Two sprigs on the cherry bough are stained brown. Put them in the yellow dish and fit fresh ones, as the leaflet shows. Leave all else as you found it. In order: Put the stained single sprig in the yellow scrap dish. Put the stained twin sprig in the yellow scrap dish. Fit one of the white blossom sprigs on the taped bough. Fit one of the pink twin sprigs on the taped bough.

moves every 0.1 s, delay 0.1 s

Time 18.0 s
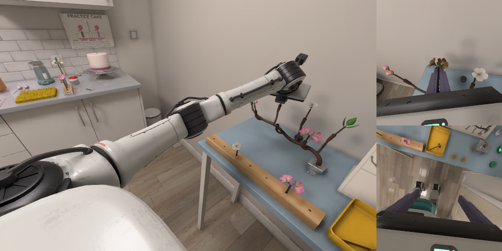C533 R570527236500600500565500424128e585483166 L602565401548556567581501441003e500549335

hold
L501496501
L502491502
L504483504
L504479504
L502478497499502501500
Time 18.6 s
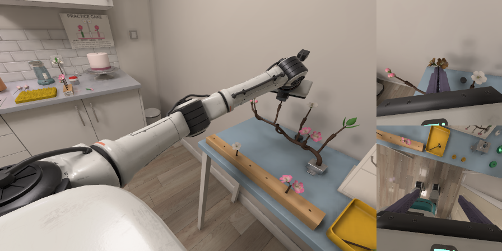C533 R570527236500600500565500424128e585483166 L602561402548557567581501441003e502546334

L499483486498505502500
L494489471497508504500
L489496458495510507500e485501510
L488501450494512509500e486499509
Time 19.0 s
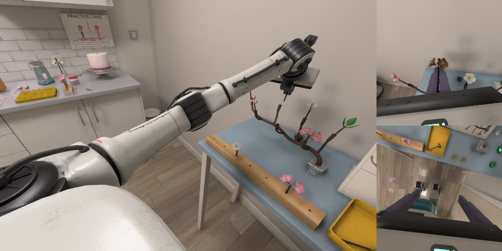C533 R570527236500600500565500424128e585483166 L602553395551560562576502435004e501543335

L489504445493513510500
L490507444492514511500
L492509443492514511500
L495511443493514511500
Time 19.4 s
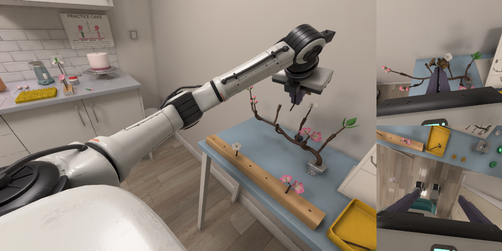C533 R570527236500600500565500424128e585483166 L597554372552572546562505421004e497544338

L497513443493514512500
L499514444493513512500
L501516444493513511500
L504519446494512511500
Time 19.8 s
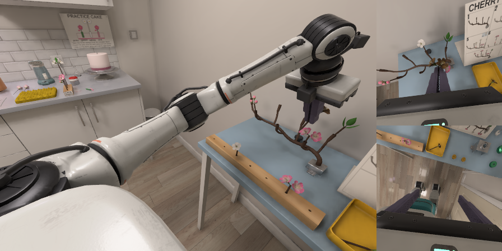C533 R570527236500600500565500424128e585483166 L595559347547584528543506410004e501544335

L506522448495511511500
L509524451495511510500
L511527453495510509500
L513530456496509509500
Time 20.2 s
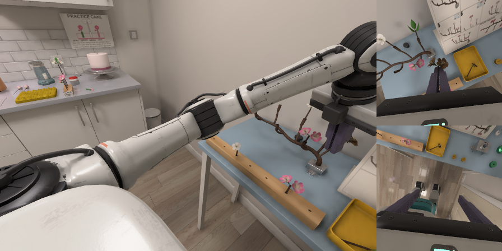C533 R570527236500600500565500424128e585483166 L598569324536592513526504403004e510545328

L515531460497508508500
L516532465498507507500
L516532470498506506500
L514528476498505505500
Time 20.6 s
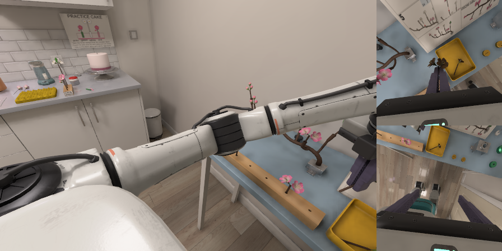C533 R570527236500600500565500424128e585483166 L604582306525597505513501401004e520548316

L512523482499504504500
L509516489500502502500
L505509494500501501500
L502504497
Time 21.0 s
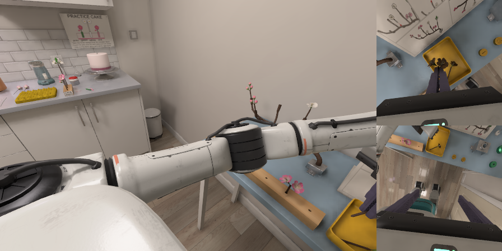C533 R570527236500600500565500424128e585483166 L609593298518598502507500400004e526548307

hold
hold
hold
L500505500
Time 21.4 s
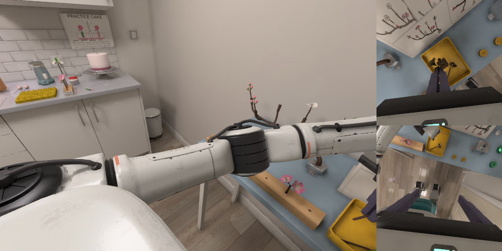C533 R570527236500600500565500424128e585483166 L610594297518598501506500400004e526548306

L500512500
L499518501e498507504
L499521501
L500519501
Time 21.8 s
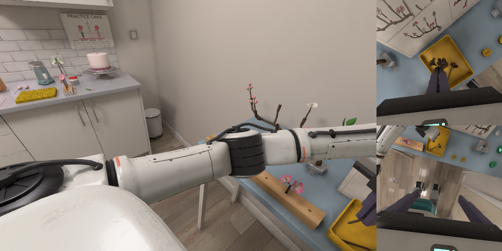C533 R570527236500600500565500424128e585483166 L610600297517598502507500400004e526551307

L500516500
L500510500
L500505500
hold
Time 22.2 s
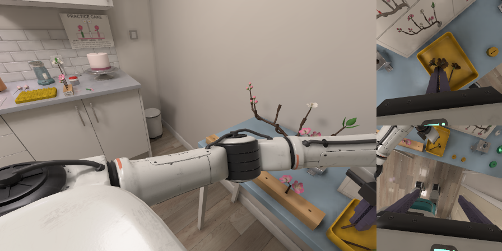C533 R570527236500600500565500424128e585483166 L610606297518598501507500400004e525554307

L500501500
hold
hold
L500500500500500500517
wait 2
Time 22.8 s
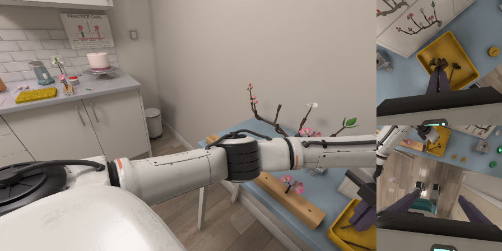C533 R570527236500600500565500424128e585483166 L610606297518598501507500400004e525555307

hold
hold
hold
hold
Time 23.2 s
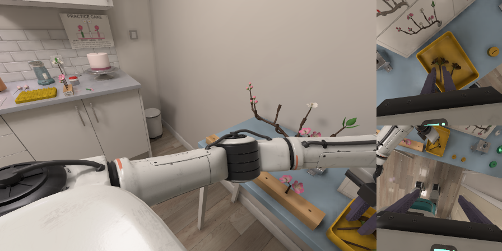C533 R570527236500600500565500424128e585483166 L610606297518598501507500400021e525555307

hold
L500495500
L500489500
L499480500
L497472501499501500500
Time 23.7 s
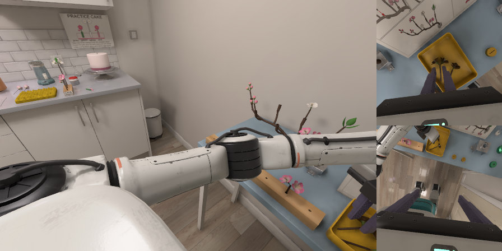C533 R570527236500600500565500424128e585483166 L610603297518598501507500400021e525554307

L491468504498501497500
L483467507496501494500
L473468511494502492500
L466470515493503489500
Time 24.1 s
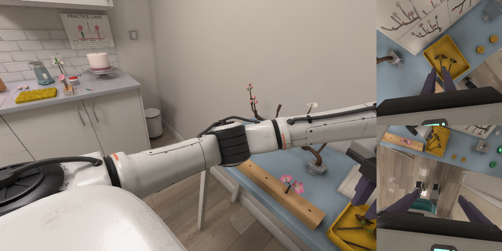C533 R570527236500600500565500424128e585483166 L604589299524597497504496400021e521551314

L462474518493503487500e455518543
L460478520492503487500
L458485521492503486500
L457491523493502485500
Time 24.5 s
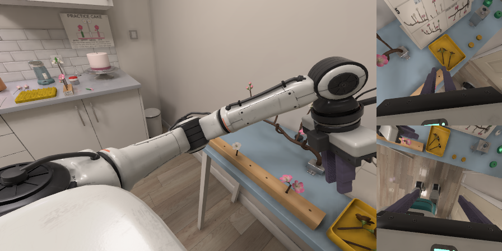C533 R570527236500600500565500424128e585483166 L587577308544589485498485401021e502559332

L457497523495501485500
L457501522497499484500
L456505523499496484500
L456508524502493486500
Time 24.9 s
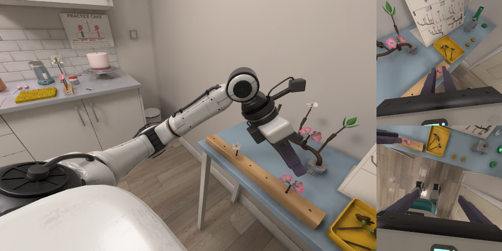C533 R570527236500600500565500424128e585483166 L568576318564574481494480402021e472572341

L458510527505491489500
L461512530507490491500e424501485
L465514533508490493500e433495481
L470516535507490495500e443491480
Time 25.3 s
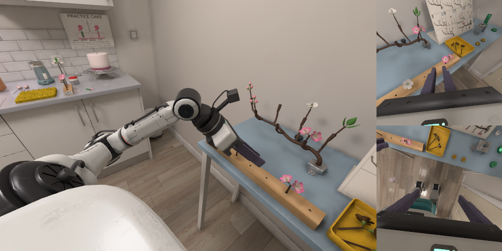C533 R570527236500600500565500424128e585483166 L550580331578563497506489401021e437577337

L475518536506491497500e456493480
L478518536506492498500e468500480
L481517533505493498500e478507480
L483516529504494498500
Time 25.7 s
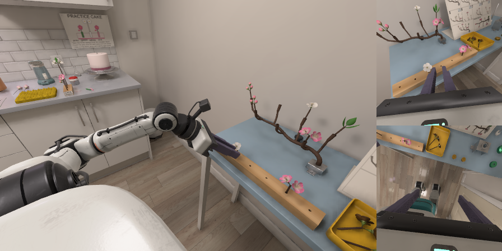C533 R570527236500600500565500424128e585483166 L539588346581558514518498402021e416575328

L488513523503496499500
L492509515502497500500
L496504507
L498502502
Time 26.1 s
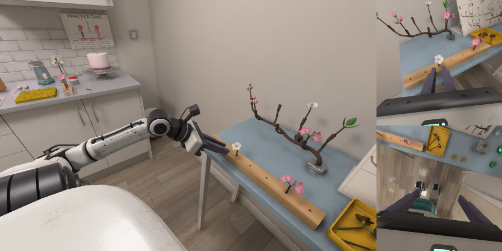C533 R570527236500600500565500424128e585483166 L534592355581556520523501403021e411578322

hold
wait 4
L501500500
L502499500
hold
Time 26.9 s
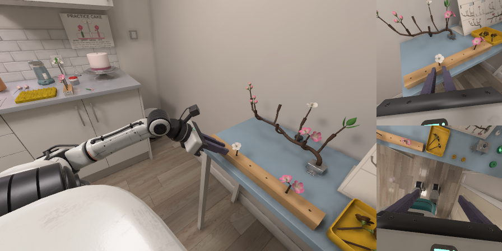C533 R570527236500600500565500424128e585483166 L534593355581556520524501403021e411578322

hold
L503502500501500497500
L508504501502500493500
L513506503502500489500
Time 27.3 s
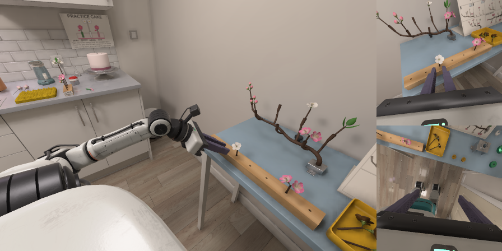C533 R570527236500600500565500424128e585483166 L535593355581554521524502403021e412579321

L516507504503500487500
L518508505503500490500
L521509505502500494500
L520508505501500497500
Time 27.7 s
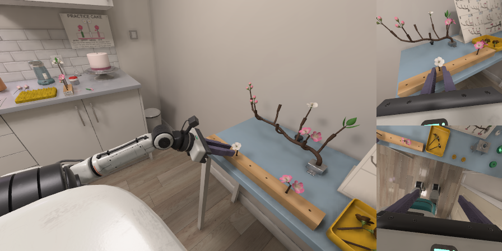C533 R570527236500600500565500424128e585483166 L542596357589540522524501403021e414588316

L517506504
L512504503
L507503502
L504502501
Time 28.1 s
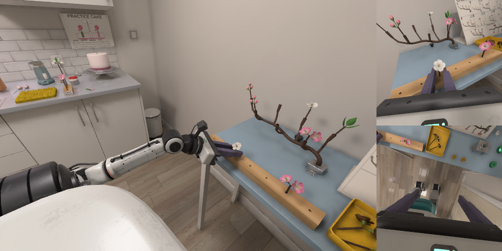C533 R570527236500600500565500424128e585483166 L550599359590537523524502403021e421592317

L501501500
hold
hold
hold
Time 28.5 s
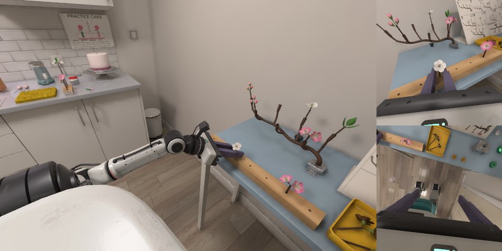C533 R570527236500600500565500424128e585483166 L551599359590537523524502403021e422593317

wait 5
L499500501
hold
L500500500
hold
L500500500500500500480
L500500500
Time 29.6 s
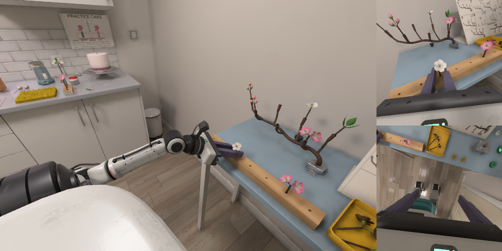C533 R570527236500600500565500424128e585483166 L550599359590537523524502403021e422593317

hold
hold
hold
hold
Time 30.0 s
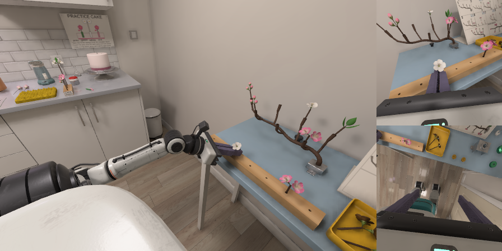C533 R570527236500600500565500424128e585483166 L550599359590537523524502403004e422593317

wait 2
L500496500
L500491500
L499485499
L500479500
L504476502500500499500
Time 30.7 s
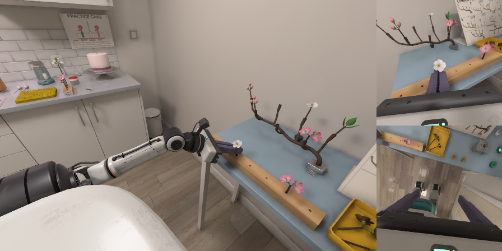C533 R570527236500600500565500424128e585483166 L550596359590537523524502403004e422592318

L509475503501499498500
L520475507502498496500
L531476512503496494500
L538476516504495493500
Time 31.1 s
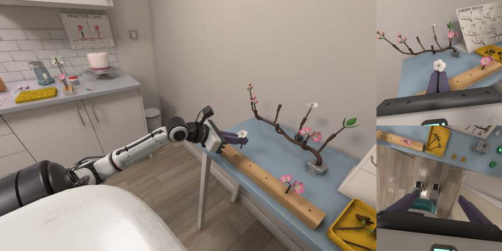C533 R570527236500600500565500424128e585483166 L555585361591534525525502403004e428591323

L540475517504495493500
L540475517504495493500e551512500
L540476516504494492500e551511497
L537479515504494493500e545506497
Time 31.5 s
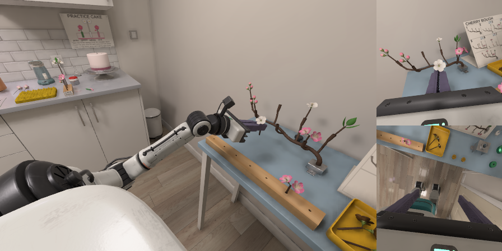C533 R570527236500600500565500424128e585483166 L572574368592523533532505406004e449596325

L532482513504495494500e538502496
L522487509503497495500e526500496
L512493505e515501497
L505497503e507501499
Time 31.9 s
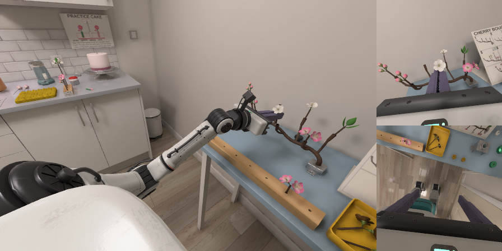C533 R570527236500600500565500424128e585483166 L586566373591512540539506408004e466597324

Le502500500
hold
hold
hold
hold
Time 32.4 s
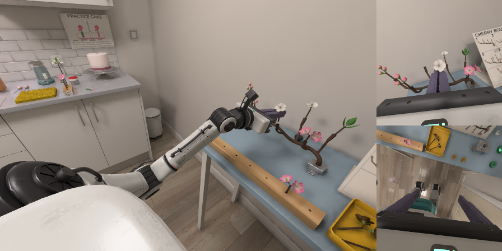C533 R570527236500600500565500424128e585483166 L588565374591512540539506408004e468597324

hold
L500502500
L501504500500499500500
L501505500
L501505500
L501505501
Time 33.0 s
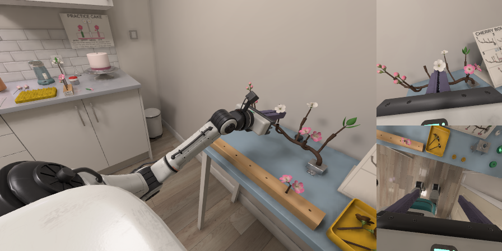C533 R570527236500600500565500424128e585483166 L588566374591512541540507409004e468598323

L502506501
L502506501
L501505501
L501505500
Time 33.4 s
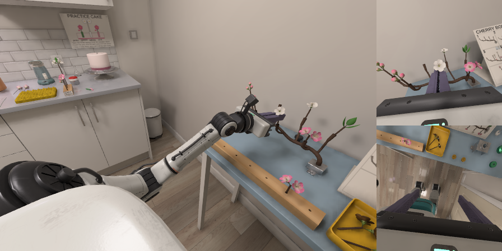C533 R570527236500600500565500424128e585483166 L588568375591512541540507409004e467599322

L501506500
L502507501
L501506501
L501505501
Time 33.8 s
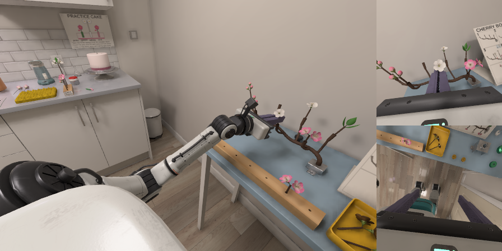C533 R570527236500600500565500424128e585483166 L589571375591512541540506409004e467599322

L501506501
L501506501
L501505501
L502506501
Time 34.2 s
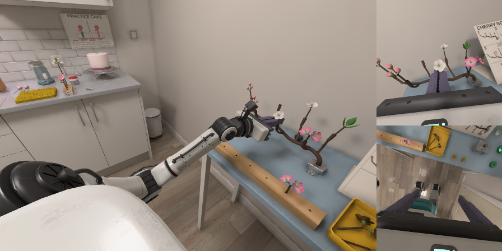C533 R570527236500600500565500424128e585483166 L590573375591512541540506409004e467600321

L502506501
L502507502
hold
L501501501
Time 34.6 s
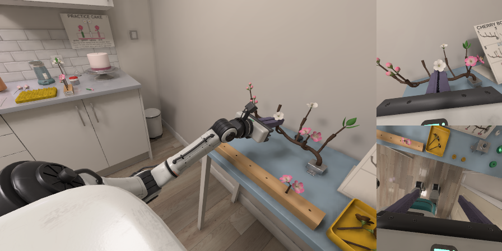C533 R570527236500600500565500424128e586483166 L590574376591511541540506409004e467600321

hold
L501501500500500500500
hold
hold
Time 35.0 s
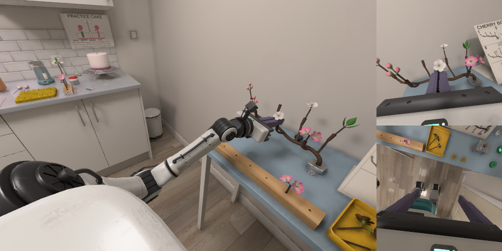C533 R570527236500600500565500424128e585483166 L590573375591511541540507409004e467600321

hold
L501501500500500500517
hold
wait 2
L500499501500500500500
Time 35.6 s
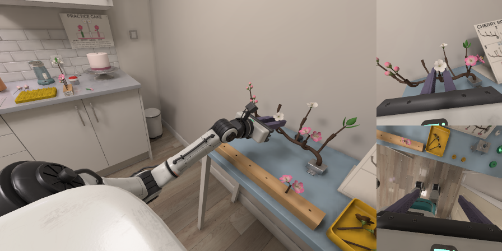C533 R570527236500600500565500424128e585483166 L590574375591511541540507409021e467600321

hold
hold
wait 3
L500499499
hold
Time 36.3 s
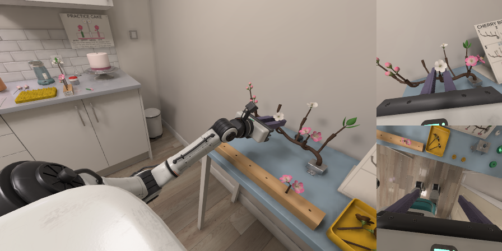C533 R570527236500600500565500424128e585483166 L590574376591511541540507409021e467600321

L499500500
hold
hold
hold
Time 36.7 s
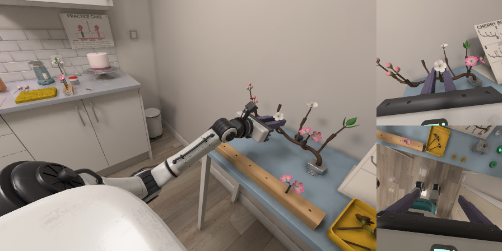C533 R570527236500600500565500424128e585483166 L590574375591511541540507409021e467600321

L496500498
L490499495
L482499491
L476499486499501501500
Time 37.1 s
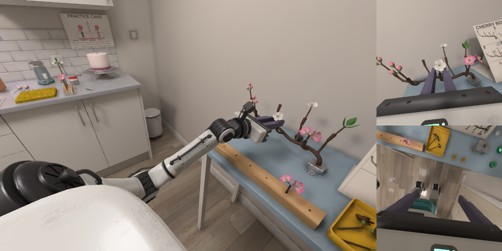C533 R570527236500600500565500424128e585483166 L587573374591511541540507409021e465600321

L474501479499503504500
L475504472499505506500
L476508465498506509500
L477511460498508511500
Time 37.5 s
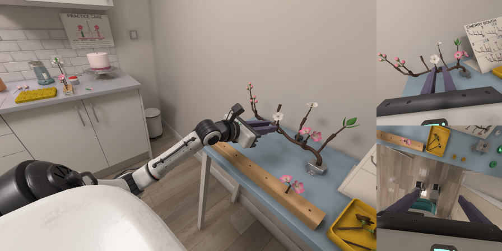C533 R570527236500600500565500424128e585483166 L575574363591518536535508407021e454601320

L479513457498509512500
L480515456497509512500
L481516456497509511500
L482518457496510511500
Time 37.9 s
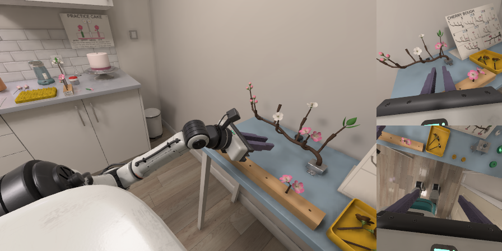C533 R570527236500600500565500424128e585483166 L566580345591535524522510403021e443598322

L485521457495509509500
L488523457495508507500
L494521461496506505500
L500518468496504502500e501511487
